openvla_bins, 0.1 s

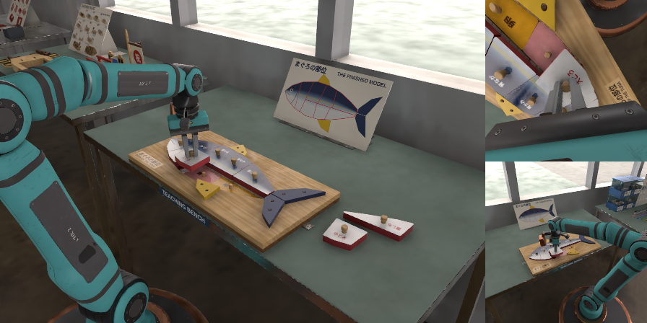R -153 -27 1233, 3 87 49, -96 16 -23, 15. Base. Camera 663, -3 -87 -49

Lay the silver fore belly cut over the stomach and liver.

128 128 128 128 128 128 0 128 128 128
